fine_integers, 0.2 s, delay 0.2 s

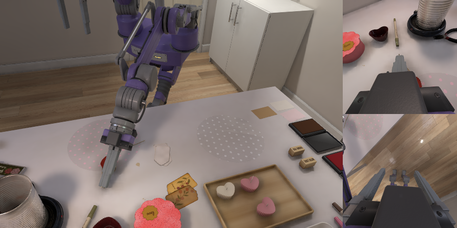R 519 33 271, 0 0 -100, 0 -100 0, 80. L 840 361 21, 79 14 -60, 17 -99 0, 0. Camera 1115 667 583, -70 -32 -64, -44 90 5
51935,3253,27131,-31412,-12,0,8000,84043,36120,2128,-27292,-2383,-13750,0

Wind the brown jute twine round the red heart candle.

51919,3252,27139,-31416,-12,-2,8000,78438,38390,2099,-27296,-2378,-13749,0
